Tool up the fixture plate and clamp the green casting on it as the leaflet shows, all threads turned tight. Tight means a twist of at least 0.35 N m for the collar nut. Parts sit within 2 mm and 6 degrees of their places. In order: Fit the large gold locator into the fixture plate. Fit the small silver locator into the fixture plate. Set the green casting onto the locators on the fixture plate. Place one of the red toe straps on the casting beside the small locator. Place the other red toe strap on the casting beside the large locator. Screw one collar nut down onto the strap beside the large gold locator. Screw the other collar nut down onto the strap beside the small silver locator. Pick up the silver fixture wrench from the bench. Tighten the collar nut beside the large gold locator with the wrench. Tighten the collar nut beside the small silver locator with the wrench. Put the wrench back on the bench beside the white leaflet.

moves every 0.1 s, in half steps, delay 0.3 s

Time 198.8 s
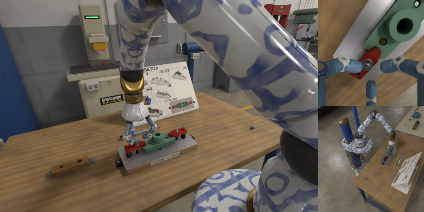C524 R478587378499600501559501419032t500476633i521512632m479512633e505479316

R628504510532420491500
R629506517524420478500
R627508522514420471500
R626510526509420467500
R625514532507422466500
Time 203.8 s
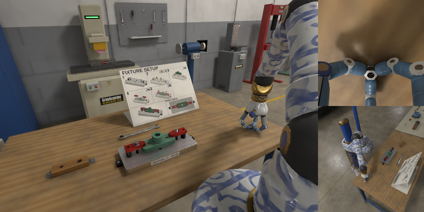C524 R608611422500600500464500593016t500484632i514508632m486507632e589494364

R500490500
R500474500
R493462495500496500500
R486460488500486500500
R466460473506466496500
R439460455515442491500
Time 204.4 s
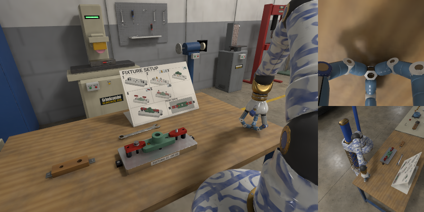C524 R608610422500600500464500593016t500484632i514508632m486507632e589493363

R420462441523426486500
R413468438531418483500
R413474442533416479500
R412476446530416475500
R410476452523418475500
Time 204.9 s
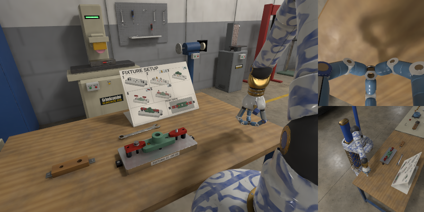C524 R596599414504599511431495573016t500484632i514508632m486507632e583478351

R409478458512418477500
R411480465502418479500
R412482472494418478500
R412484477489418478500
R412484483487416479500
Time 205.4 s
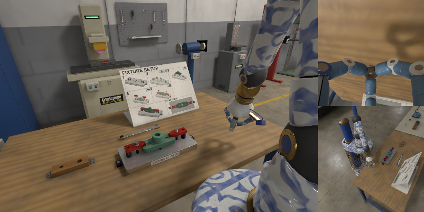C524 R572592401505592539400504503016t500484632i514508632m486507632e566464335

R411484489484416480500
R412486494481416483500
R409488499476416484500
R409488506476414486500
R407488511476414486500
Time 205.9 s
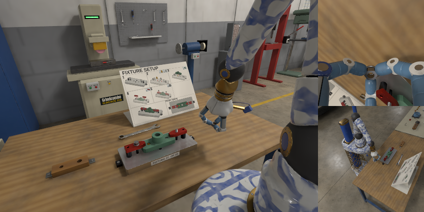C524 R551587395497594533423519439016t500484632i514508632m486507632e567462329

R410492515476414486500
R418498516480420490500
R430506517487434495500
R452516511494454498500
R476526505498478499500
